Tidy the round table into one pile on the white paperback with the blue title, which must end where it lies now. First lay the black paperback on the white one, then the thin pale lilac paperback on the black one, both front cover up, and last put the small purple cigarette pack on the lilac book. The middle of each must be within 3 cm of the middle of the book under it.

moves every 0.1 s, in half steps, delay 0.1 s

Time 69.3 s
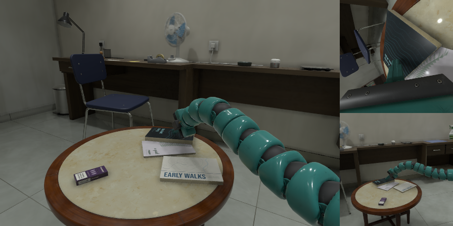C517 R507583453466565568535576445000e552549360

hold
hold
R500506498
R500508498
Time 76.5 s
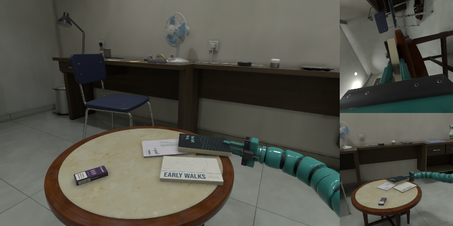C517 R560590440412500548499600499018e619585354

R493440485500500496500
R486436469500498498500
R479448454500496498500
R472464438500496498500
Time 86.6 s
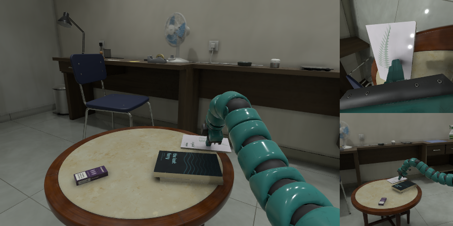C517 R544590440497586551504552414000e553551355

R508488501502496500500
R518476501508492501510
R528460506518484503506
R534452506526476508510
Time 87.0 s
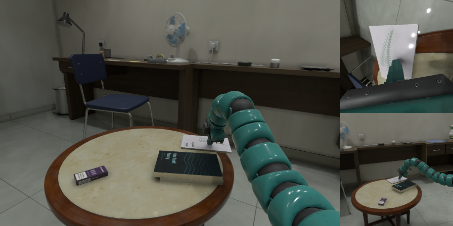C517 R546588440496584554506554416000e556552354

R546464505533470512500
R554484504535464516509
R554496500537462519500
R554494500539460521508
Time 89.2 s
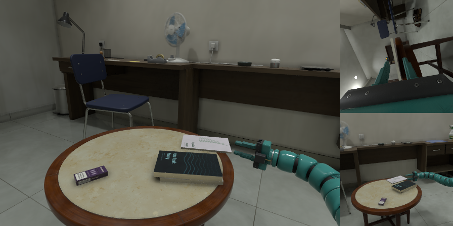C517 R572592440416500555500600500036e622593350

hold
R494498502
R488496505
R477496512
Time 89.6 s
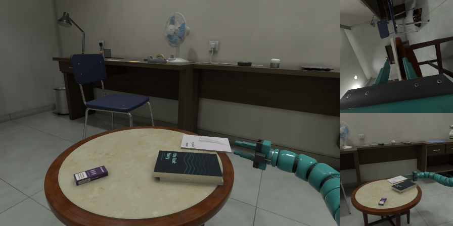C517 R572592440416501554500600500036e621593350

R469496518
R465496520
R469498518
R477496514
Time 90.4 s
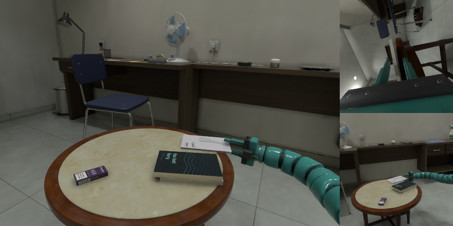C517 R562592446416500554500600500036e616586356

hold
hold
hold
hold
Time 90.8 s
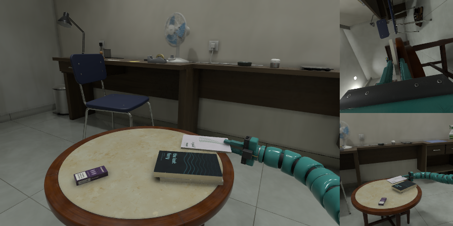C517 R562592446416500554500600500009e616586356

hold
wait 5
R502498498
hold
hold
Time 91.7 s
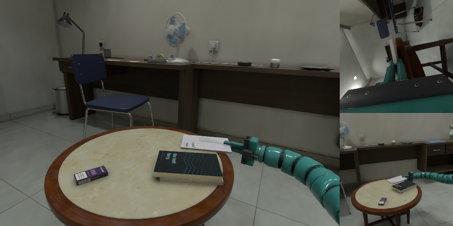C517 R562592446416500554500600500007e616586356

hold
R498488498
R498476496
R496458494
R495444490500500500500
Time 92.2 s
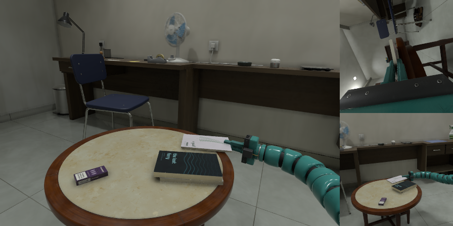C517 R562590446416501555501600499007e616586355

R493434485500498500500
R489438479500498500500
R484448469500498500500
R479458458502496498500
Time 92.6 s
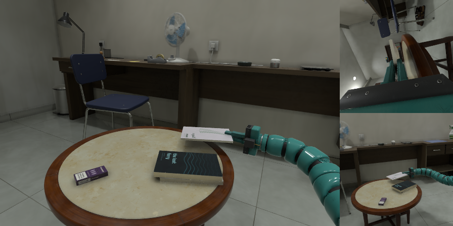C517 R561578444416503554502600499008e615585354

R474470446502496496500
R468482436500496496500
R463490427500494496500
R461492423500492496500
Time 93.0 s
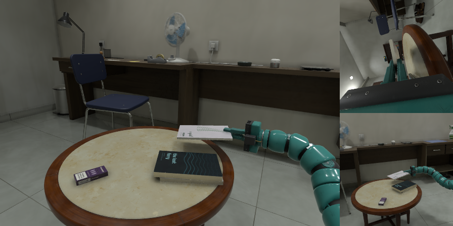C517 R556572433415506553506600499008e611591348

R461494423500492496500
R461494423500494494500
R461494423500494494500
R461492423500494494500
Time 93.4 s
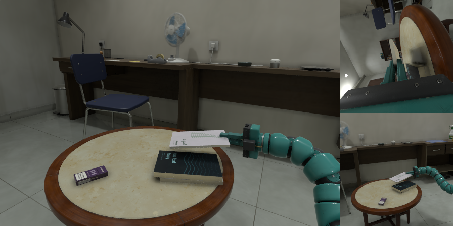C517 R547570414414511550512599499007e604598338

R463496427498492494500
R466494434498492496500
R475494450500494498500
R484498469
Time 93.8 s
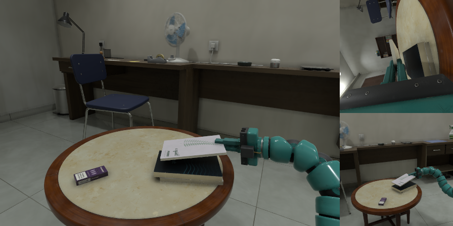C517 R541569401413515547517599498007e601599333

R491498485500498500500
hold
hold
hold
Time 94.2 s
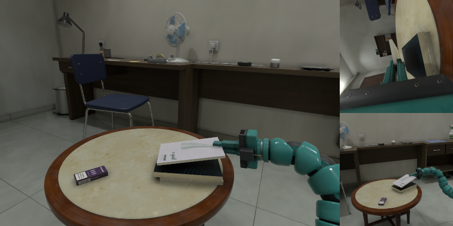C517 R539570397413516546518598498007e599600331

R498500498506498498500
R498504498512498495500
R498514498510498497500
R500522498
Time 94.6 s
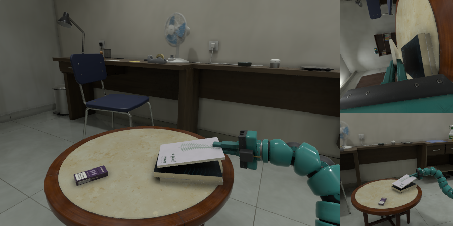C517 R539571397413516546520598504007e600601331

R500522498502500500500
R498514498500500498526
R498506498
hold
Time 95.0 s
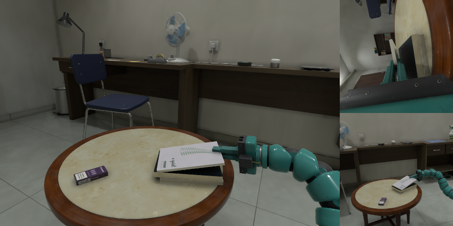C517 R539575397412516545520598504008e599604329

hold
hold
hold
hold
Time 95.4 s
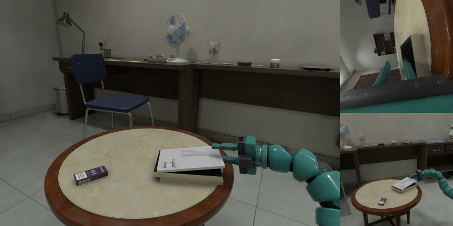C517 R539575397412516545521598504034e599604329

R500500498500500496500
R498500498501500492500e510492505
R498502500501500484500
R498502500500500476500
R498504498500500472500
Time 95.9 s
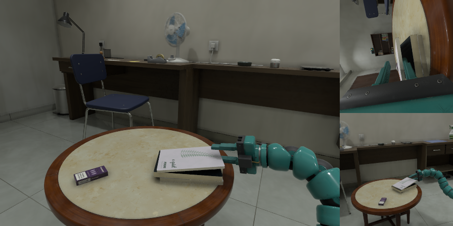C517 R539576397414522545527596504034e601602330

R498504498498500472500
R498506498498500472500
R502504500498500472500
R506502498500500476500
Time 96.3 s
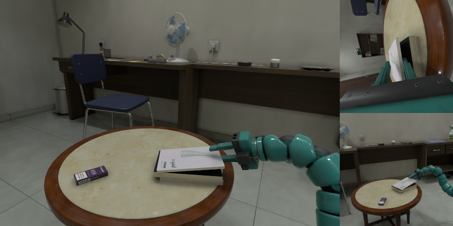C517 R538577397420540545546589503034e601594334

R510500497499500484500e515474511
R516500497499500492500e526484506
R520500499500500496500e528490502
R522500498e528496496
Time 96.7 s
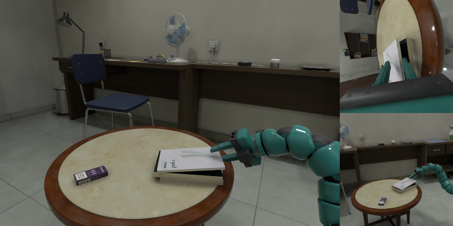C517 R541578396426550545557582503034e605588337

R522500498e528498496
R524496498e532494496
R522492498e528490500
R516492497
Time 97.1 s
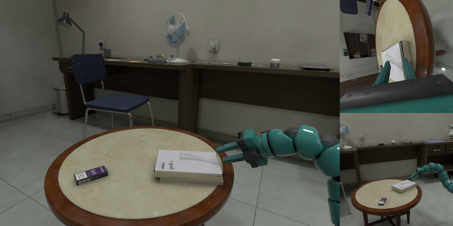C517 R546577396426550545557582503033e611587336

hold
hold
hold
R490488497500498498492
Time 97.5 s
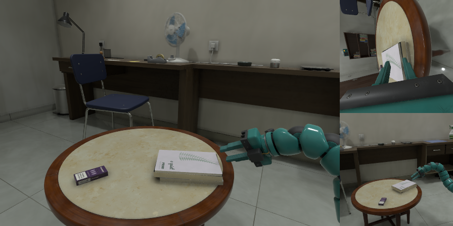C517 R548577396426550545557582503033e612586336

R478478496502494494474
R460464495507490490500
R444454492511486487469
R427464489513482483500e456446527
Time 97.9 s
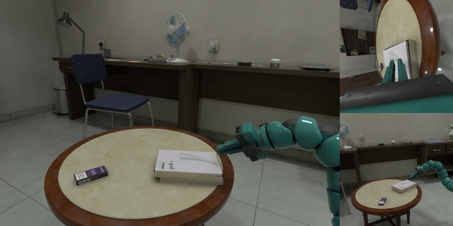C517 R540570395426553542562578510000e606579340

R413486486513480481500e451454517
R403500485515478481500e429470511
R397506487515478481500
R395512487515478481500
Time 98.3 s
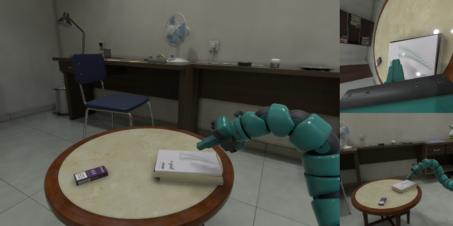C517 R523570393428559536568568526000e597573343

R395514485515476481500
R397514485515476479500
R397514485517476479500
R397514485515476481500
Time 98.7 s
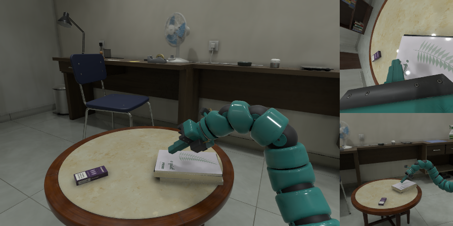C517 R500572391430565530571554546000e575570345

R397512485515476481500
R397512485515476481500
R397514487515476483500
R397512487517474483500
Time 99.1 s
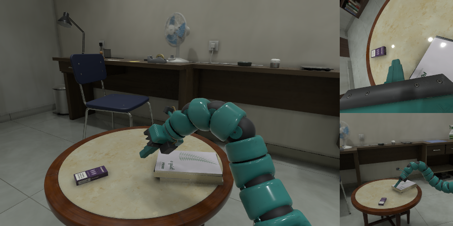C517 R478576388435572524566539563000e552565343

R397514487517474483500
R397514485515474483500
R399510487515474483500
R407510488515476485500
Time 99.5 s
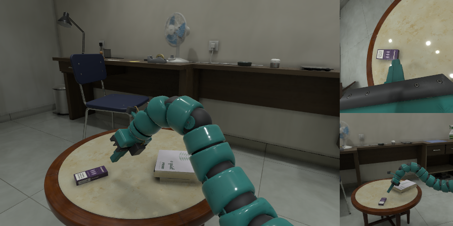C517 R453579386440578518554523581000e523554337

R415510486513478487500
R434506491513484489500e443448486
R458502495511490493500
R480502499506494496500
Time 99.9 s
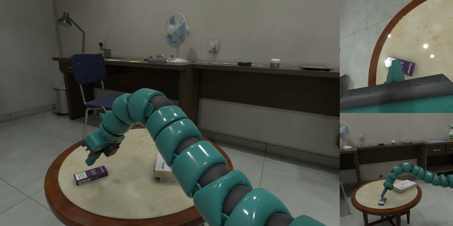C517 R439581384444581516545513588000e512544335

hold
R502500502
hold
hold
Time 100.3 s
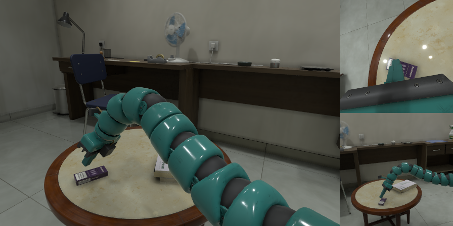C517 R437581384445582516543511589000e510541334

hold
hold
R500500500
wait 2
R502504498
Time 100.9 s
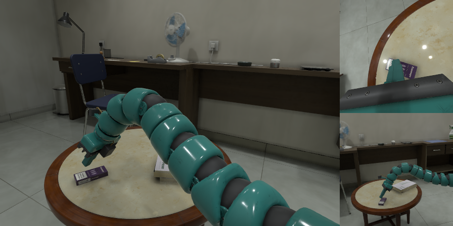C517 R437581384444582516543511589000e510541334

R502512498
R502520496
R502524496
R500522498
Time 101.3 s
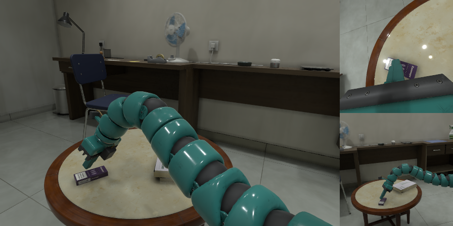C517 R438584384445582516543511589000e510544334

R500514498
R500506498
hold
hold
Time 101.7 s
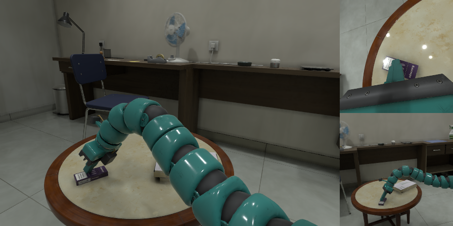C517 R438587384444581517543511589000e511548334

R500504498
hold
R504506496498504498500
R512506495498508496500
R529508492497514492500
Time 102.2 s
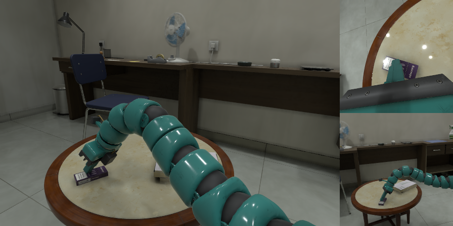C517 R438587383445582517545511589000e511549333

R545508487495522488500
R557508482493528485500
R563506480493530485500
R565504482493532485500
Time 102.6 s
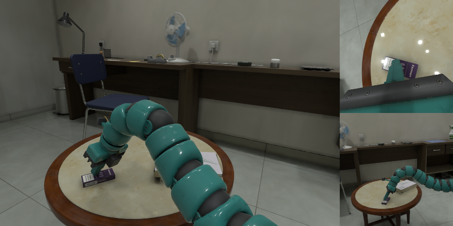C517 R446587381452585523557511581000e512554330

R563504480493532489500
R563502480493532491500
R556504476492528493500
R549504483494524494500
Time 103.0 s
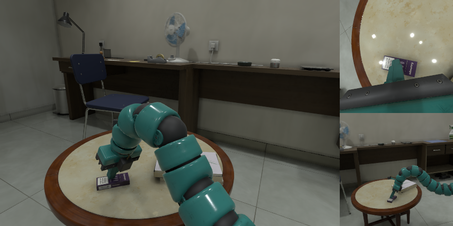C517 R460588377464589529575509566000e516559327

R541504493496518494500
R530504496498512496500
R514504497498506498500
hold
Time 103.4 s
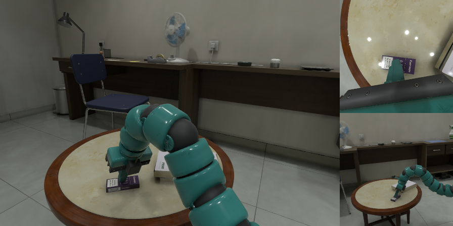C517 R468588374470590531583509555000e521560324

hold
R500484498500488498500
R498472496500474496523e494458494
R496468496500460496500e496452500
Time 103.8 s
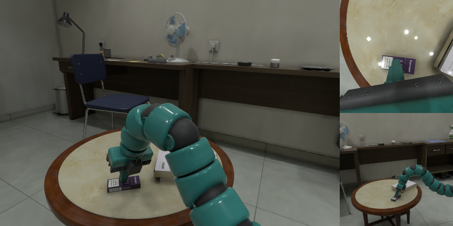C517 R468587374470590530581508557000e521558324

R496478494498450494540e495458508
R496486496501444492540e493464512
R496488494500442494536e491462513
R498494496502440494500e487462513
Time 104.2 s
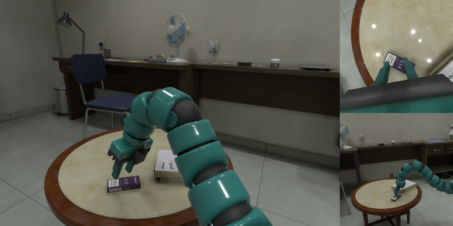C517 R467582374465592518557506582045e520549325

R498492496502440494505e487458515
R496492494502440494500e485460521
R498490498502442494500e485450521
R500492498504444494500e485442513
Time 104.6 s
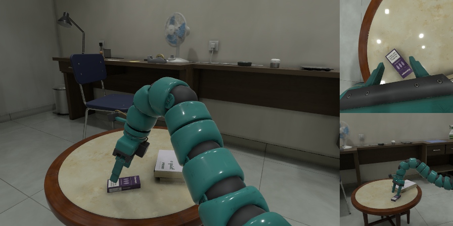C517 R467581373464593503516503599068e518541329

R500490496504448496500
R500492496502460496500e493446510
R502498498502474498500e494446502
R500496496502488500500
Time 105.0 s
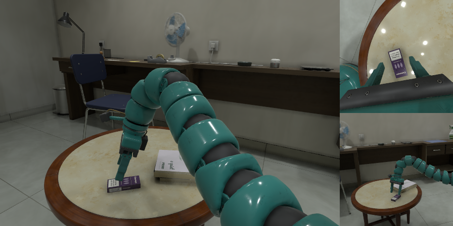C517 R466580373469595492480501598068e515529332

hold
R500500500
R500498500500500500500
hold
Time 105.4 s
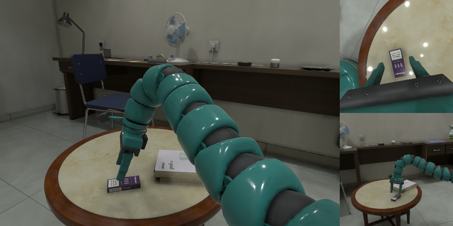C517 R467580373469595491474501597068e515525332

hold
R500506498
R500514498
R500524498
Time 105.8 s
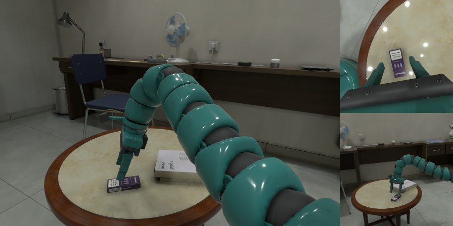C517 R467580373469595491474501597068e515526332

R500534498
R498538498
R498536498
R500528498
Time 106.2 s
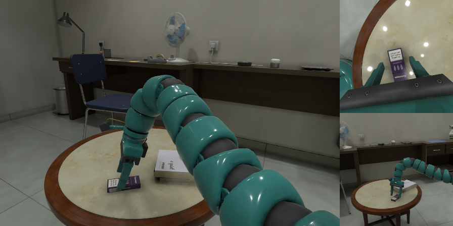C517 R466588372469595491474501597068e514533331

R502518500
R500508500
hold
R500498498500502500465
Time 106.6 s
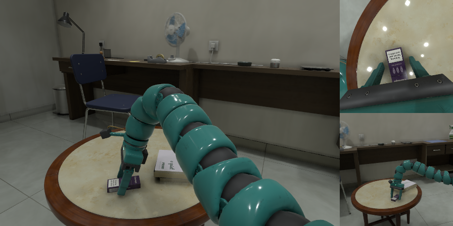C517 R467592372469595491474501597068e514535331

hold
hold
hold
hold
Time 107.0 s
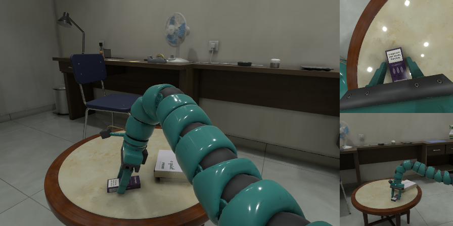C517 R467592372469595491475501597040e514535331

hold
hold
hold
R504490500
R506476502
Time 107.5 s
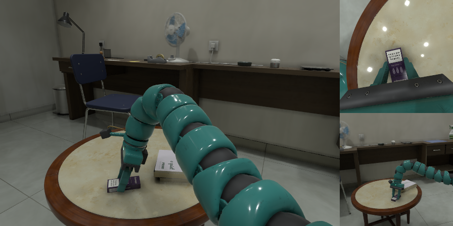C517 R467592372469595491475501597040e514535331

R512454505500502500500
R520438507500504498500
R535438514500508498500
R549450523500510500500
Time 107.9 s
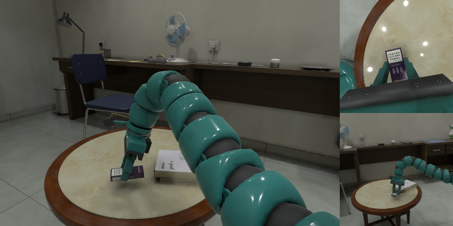C517 R470582374469595492477501597040e516530332

R566468533500514500500e537480515
R582484538500516500500
R591494540500518500500e549498515
R593498542500518498500e551494518
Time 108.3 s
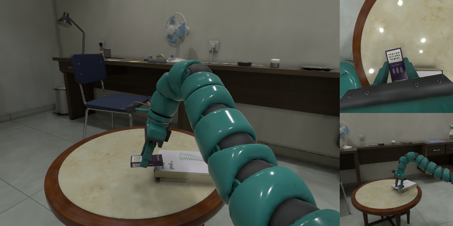C517 R485576381468595496488500599040e524527334

R593500542500520498500
R593502542500520500500
R591498542500518500500
R582500538500516498500
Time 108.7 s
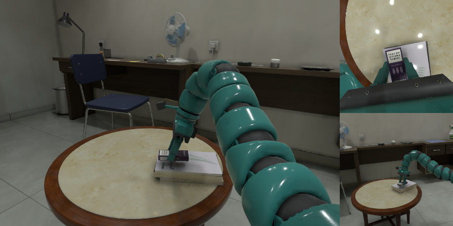C517 R506576390468595500502501600040e535526337

R558500526500512498500
R537500517500508500500
R518498507
R506498502
